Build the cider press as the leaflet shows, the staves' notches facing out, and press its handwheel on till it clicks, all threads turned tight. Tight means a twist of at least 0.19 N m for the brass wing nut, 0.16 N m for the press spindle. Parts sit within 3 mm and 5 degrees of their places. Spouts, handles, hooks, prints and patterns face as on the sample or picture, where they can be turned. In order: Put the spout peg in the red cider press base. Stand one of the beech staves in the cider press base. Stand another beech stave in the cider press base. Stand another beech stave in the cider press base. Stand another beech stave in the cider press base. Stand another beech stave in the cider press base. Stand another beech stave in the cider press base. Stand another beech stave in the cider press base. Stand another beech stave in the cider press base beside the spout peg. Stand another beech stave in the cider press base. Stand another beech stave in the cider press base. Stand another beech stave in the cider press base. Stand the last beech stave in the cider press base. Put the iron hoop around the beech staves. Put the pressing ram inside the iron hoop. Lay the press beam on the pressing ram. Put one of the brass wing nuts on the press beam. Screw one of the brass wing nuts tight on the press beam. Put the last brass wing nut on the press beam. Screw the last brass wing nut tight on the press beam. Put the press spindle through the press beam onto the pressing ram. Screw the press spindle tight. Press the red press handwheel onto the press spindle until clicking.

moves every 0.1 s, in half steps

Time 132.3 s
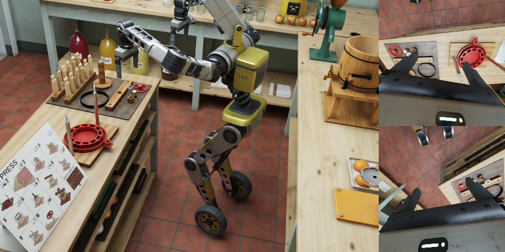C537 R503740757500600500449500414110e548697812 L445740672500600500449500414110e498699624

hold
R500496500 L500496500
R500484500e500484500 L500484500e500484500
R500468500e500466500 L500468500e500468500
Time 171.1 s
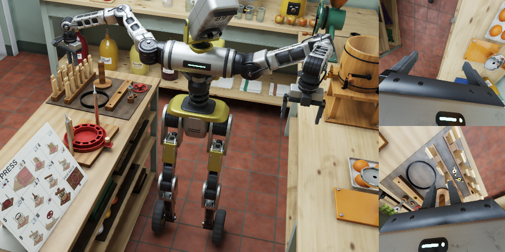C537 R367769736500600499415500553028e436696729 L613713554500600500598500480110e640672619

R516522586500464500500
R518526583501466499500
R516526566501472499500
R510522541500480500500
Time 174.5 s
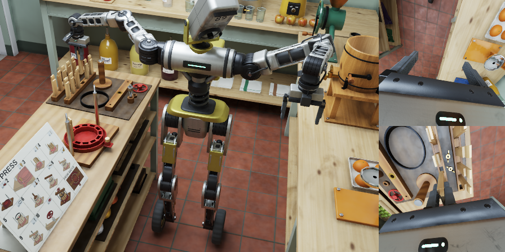C537 R371769755500600500404500529013e437702730 L613713554500600500598500480110e640672619

R497432492499528499500
R494426483499534499500
R490430467500538500500
R487442453500538500500
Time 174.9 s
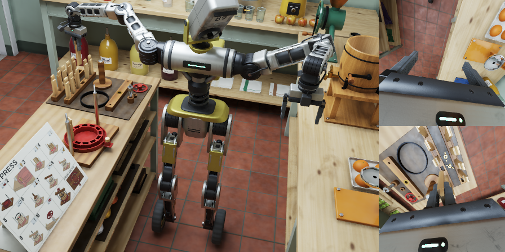C537 R369754751500600500414500552013e437692728 L613713554500600500598500480110e640672619

R484456442500538500500
R483466435500538500500
R483476429499538501500
R487484428499538501500
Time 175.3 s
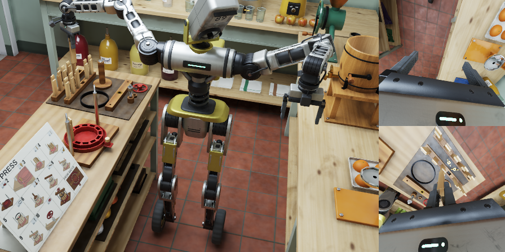C537 R366746738500600500432500574013e437684725 L613713554500600500598500480110e640672619

R490490428500538500500
R490494428500538500500e493480487
R492498426500538500500e493484487
R494500429500538500500
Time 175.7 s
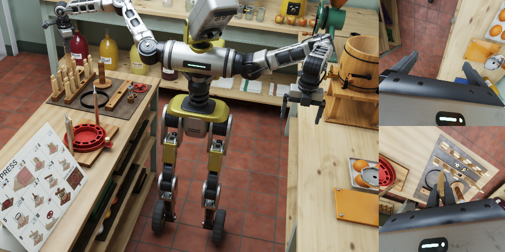C537 R364745724500600500452500588013e435679723 L613713554500600500598500480110e640672619

R496502431499538501500
R497504429499538501500
R500508429499538499500
R501510431499538499500
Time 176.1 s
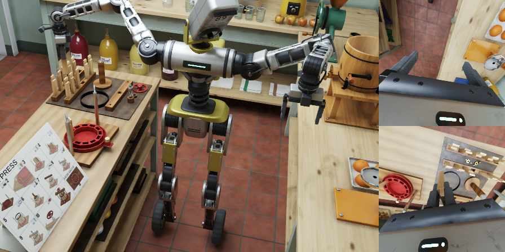C537 R363746707500600500482500598013e433675718 L613713554500600500598500480110e640672619

R501512431500538500500
R503510432500538500500
R506512432500538500500
R507514431499538501500
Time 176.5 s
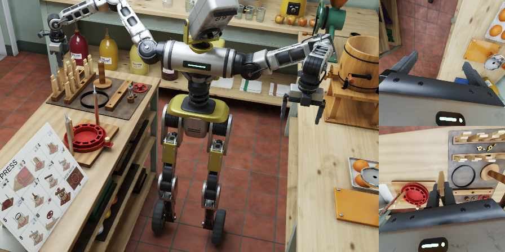C537 R364748692500600500510500599013e429671712 L613713554500600500598500480110e640672619

R509516432499538501500
R509516432500538500500e482490473
R511518432500536500500
R511520432500536500500
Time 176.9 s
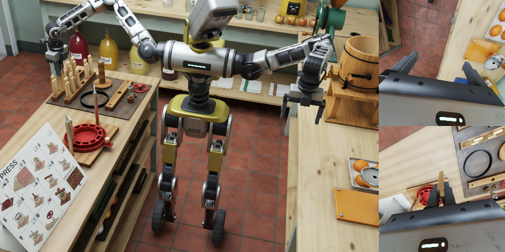C537 R366752677500600500537500593013e425668706 L613713554500600500598500480110e640672619

R513522434499538499500
R516522434499538499500
R517522432500538500500
R518522434500538500500
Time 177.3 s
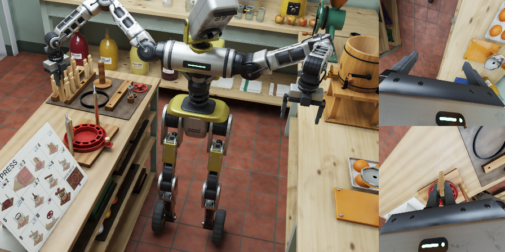C537 R369757663500600500562500579013e420666698 L613713554500600500598500480110e640672619

R520526432499538501500
R520526432499538501500
R524528434500538500500
R525530435500538500500e477506458
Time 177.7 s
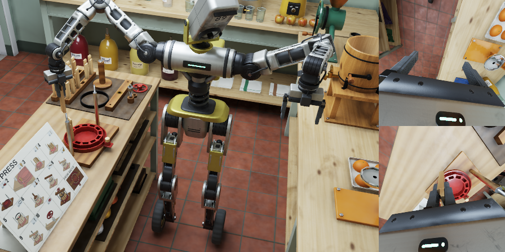C537 R373763648500600500581500558013e416665688 L613713554500600500598500480110e640672619

R527534434500538500500
R528536435499538501500
R528540441497536500500
R525540449499532499500
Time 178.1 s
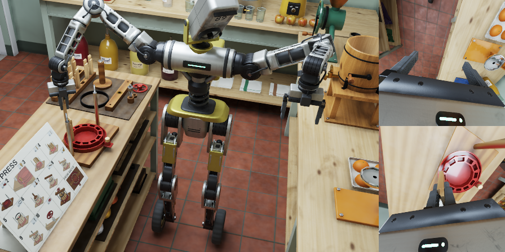C537 R379771634500600500594500534013e411667677 L613713554500600500598500480110e640672619

R520534466500524500500
R510526482500516500500
hold
hold
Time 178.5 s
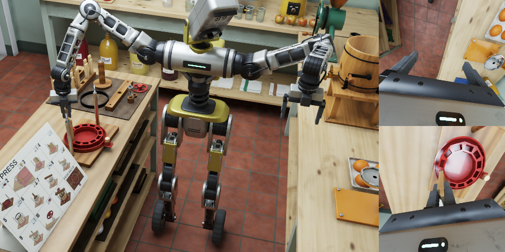C537 R382777629500600500598500521013e408669672 L613713554500600500598500480110e640672619

R500498500
R500500500
R500502500
R499510499
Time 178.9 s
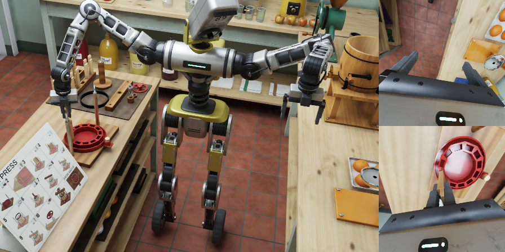C537 R382777629500600500598500522013e408669672 L613713554500600500598500480110e640672619

R500520497
R500532497
R500538500
R500538500
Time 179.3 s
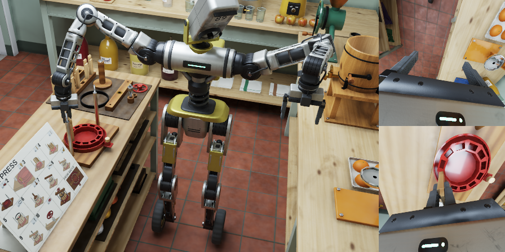C537 R382784629500600500598500522013e406673670 L613713554500600500598500480110e640672619

R500532500
R500518500
hold
hold
hold
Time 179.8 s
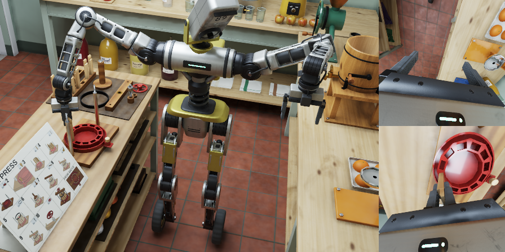C537 R382787629500600500598500522013e404676668 L613713554500600500598500480110e640672619

R500502500500500500515
hold
hold
hold
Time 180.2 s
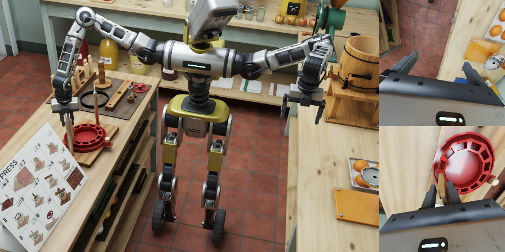C537 R382787629500600500598500522028e404676668 L613713554500600500598500480110e640672619

R500492500
R500480500
R500462500
R501446501
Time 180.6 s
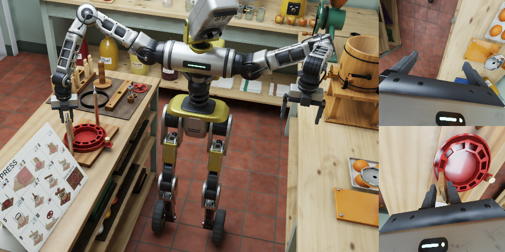C537 R382781629500600500598500522028e406673669 L613713554500600500598500480110e640672619

R500442503500496500500
R500452506500490500500
R497458517500480500500
R496460533500470500500
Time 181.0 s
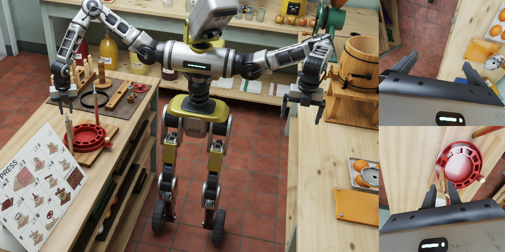C537 R382771632500600500595500532028e410666674 L613713554500600500598500480110e640672619

R493462547500464500500
R491470557500462500500
R491478559501462499500
R491484559501462499500
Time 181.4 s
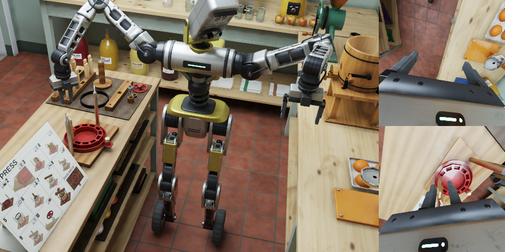C537 R380765644500600500582500557028e416663685 L613713554500600500598500480110e640672619

R491488559500462500500
R493490561501462501500e521504550
R493494561501462501500e520506548
R491496559500462500500
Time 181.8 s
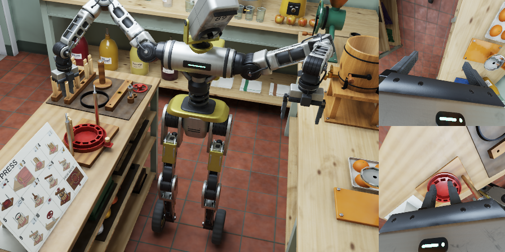C537 R379763657499600500563501578028e420664695 L613713554500600500598500480110e640672619

R490496558500462500500
R491496557500462500500
R491498557500462500500
R493500558501462499500
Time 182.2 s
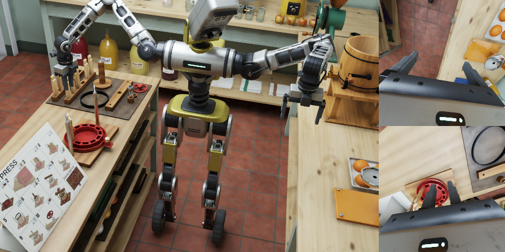C537 R377762669500600499538501592028e424666704 L613713554500600500598500480110e640672619

R493500558503462500500
R493500555501462501500
R493502555500462500500
R491504557500462500500
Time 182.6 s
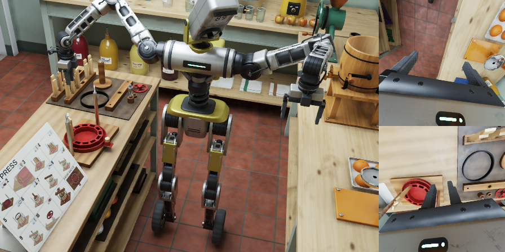C537 R375763681500600500511500599028e428669710 L613713554500600500598500480110e640672619

R491504557500462500500
R493502555500462500500
R493504555500462500500e517524531
R493506555500462500500e516526530
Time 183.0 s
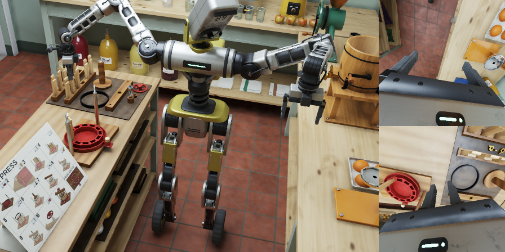C537 R374763693500600499482501598028e432673717 L613713554500600500598500480110e640671619

R491506557500462500500e514526525
R491506557501462501500
R493506558501460501500
R493506558500460500500
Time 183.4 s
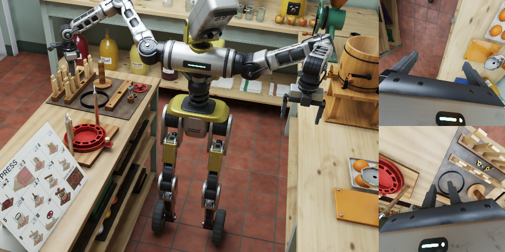C537 R372765706500600499455500589028e435678722 L613713554500600500598500480110e640672619

R491508557501462499500
R491510557501462499500
R491510557500462500500
R491510559500462500500
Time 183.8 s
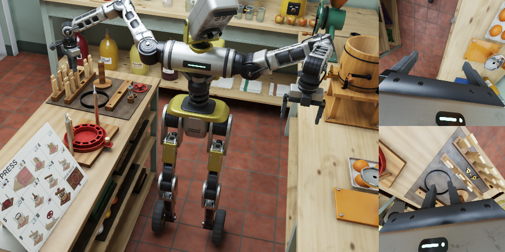C537 R370767718500600499432501573028e437684725 L613713554500600500598500480110e640672619

R491512559500462500500
R493514558500462500500
R493516561501462501500
R491518562501462501500
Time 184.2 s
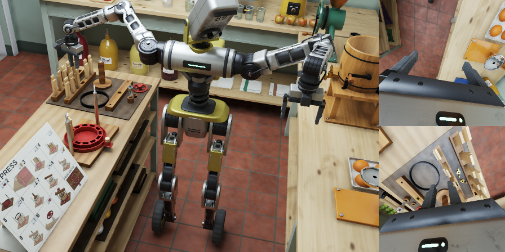C537 R369770731500600500414500551028e437690728 L613713554500600500598500480110e640672619

R491520559500462500500
R493522555500464500500
R494522542500472500500
R497520525500480500500
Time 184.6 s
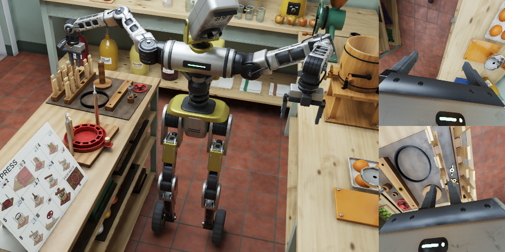C537 R368775742501600499405501530028e435698728 L613713554500600500598500480110e640672619

R497514511503488500500
R500506506503496500500
hold
R500500500
hold
R499504499
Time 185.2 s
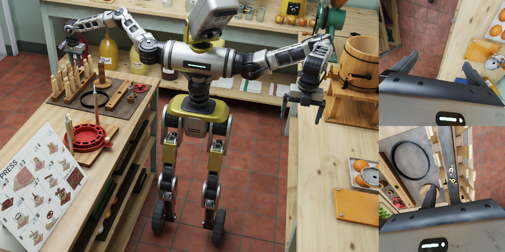C537 R367776743501600500404501526028e434699728 L613713554500600500598500480110e640672619

R497512497499500501500
R497526497
R499544499
R500554500e492538500
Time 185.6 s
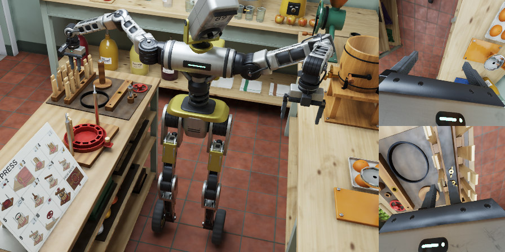C537 R367782742500600499404500526028e434702728 L613713554500600500598500480110e640672619

R500558500
R500548500
R500532500
R500518500
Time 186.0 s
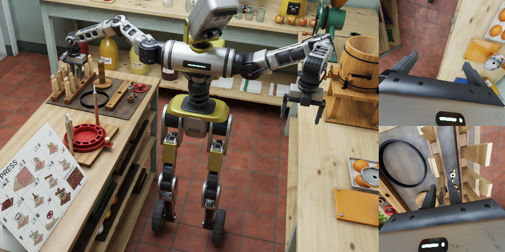C537 R367792742500600499404500527028e432709728 L613713554500600500598500480110e640671619

hold
hold
R500500500500498500472
hold
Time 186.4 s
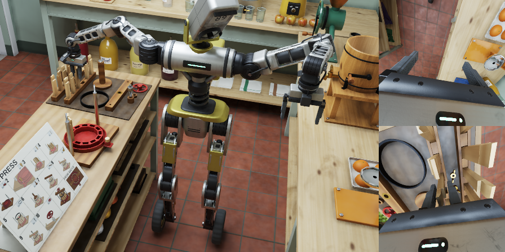C537 R367793742500600500403500526014e432710728 L613713554500600500598500480110e640672619

R500500500500500500500
hold
R500498500
R500486500
R500468500
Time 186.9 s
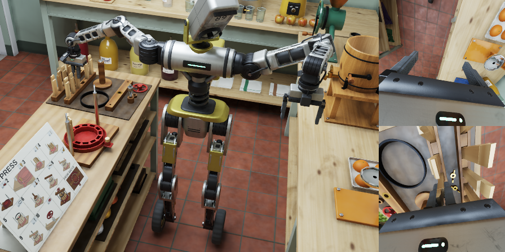C537 R367792742500600500403500526013e432709728 L613713554500600500598500480110e640672619

R500446500
R500426500
R501408501
R500396500
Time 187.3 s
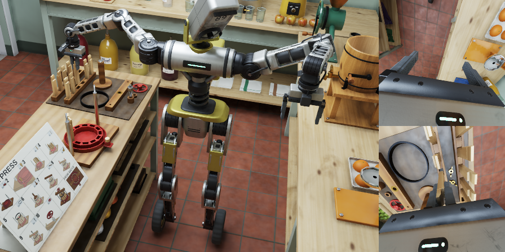C537 R367776742500600500403500526013e435700728 L613713554500600500598500480110e640671619

R501394499
R501402499
R500424492e510468496
R501448479e508470494
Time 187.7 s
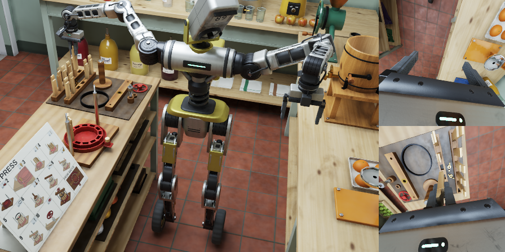C537 R367757742500600500403500526013e437689727 L613713554500600500598500480110e640672619

R506470449e503430475
R511484421e494394446
R516496402500502500500e487394431
R517502393e486414429
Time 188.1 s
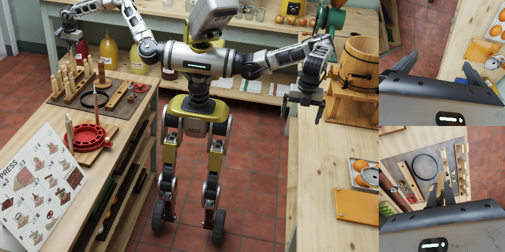C537 R369752729500600500403500526013e436671718 L613713554500600500598500480110e640672619

R518508391e487434436
R518512391500502500500e489452443
R516512391e489466452
R516514391497502500500e486476458
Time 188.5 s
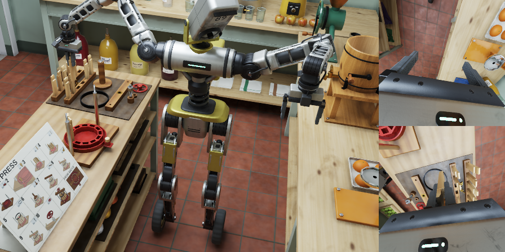C537 R373754703500600501404500528013e433659705 L613713554500600500598500480110e640672619

R516518391e482480456
R516520391e479484453
R517522390500500500500e476488450
R517522393500502500500
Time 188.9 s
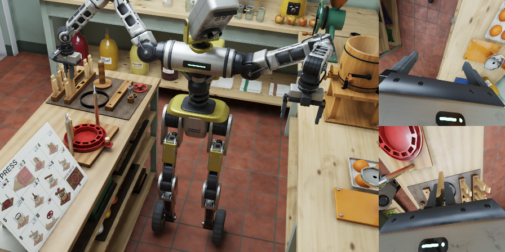C537 R376758679500600500404500528013e429655694 L613713554500600500598500480110e640672619

R516526394
R516528394
R516534394
R516538397
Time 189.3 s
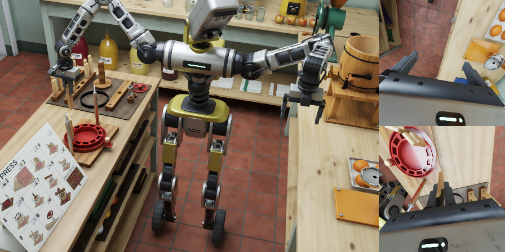C537 R380764656500600500404500529013e421656681 L613713554500600500598500480110e640672619

R514544407
R511548421500502500500
R507544448
R504534473
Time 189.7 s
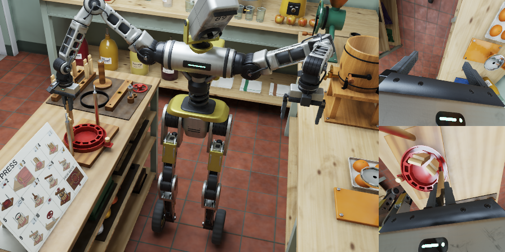C537 R382774639500600501405500530013e414661668 L613713554500600500598500480110e640672619

R501518490
hold
hold
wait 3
R500498503
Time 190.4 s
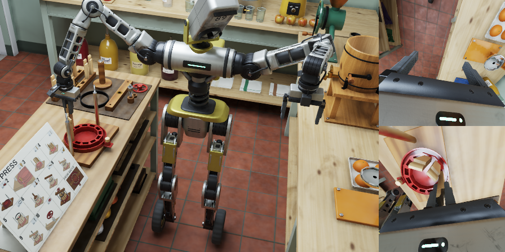C537 R382777638500600500405500530013e412663667 L613713554500600500598500480110e640672619

hold
hold
hold
R500510497
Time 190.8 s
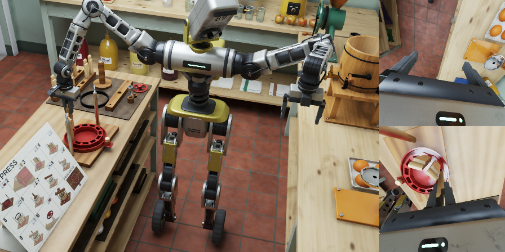C537 R382776638500600500405500530013e413662667 L613713554500600500598500480110e640672619

R501522496
R500532497
R499538499
R500538500
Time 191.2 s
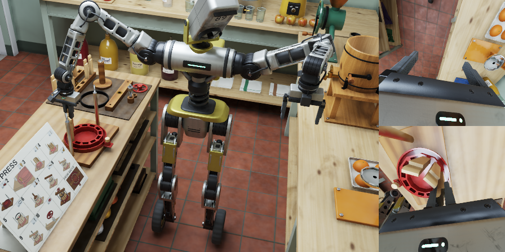C537 R382784638500600500405500530013e410666665 L613713554500600500598500480110e640672619

R500532500
R500518500499500501500
hold
hold
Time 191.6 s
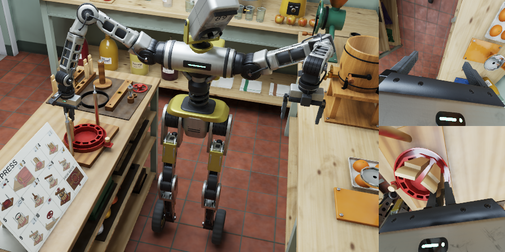C537 R382787638499600500405499530013e408669663 L613713554500600500598500480110e640672619

hold
R500502500499500499515
hold
R500502500500500500500
hold
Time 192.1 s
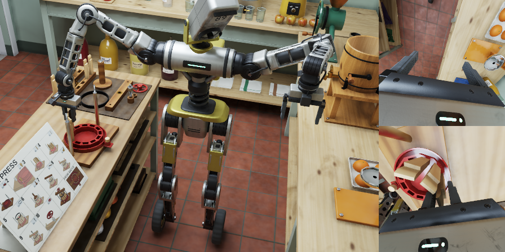C537 R382787638500600499405500530028e408669664 L613713554500600500598500480110e640672619

R500492500
R500482500
R500462500
R500436500
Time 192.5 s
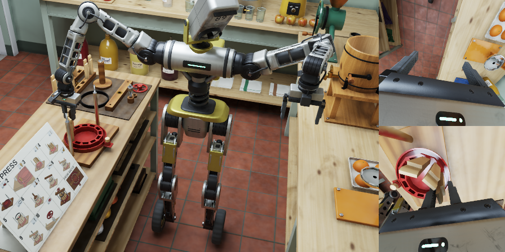C537 R382783638500600500405500530028e410667665 L613713554500600500598500480110e640672619

R497420506
R492416520e541454535
R482430538
R470458561
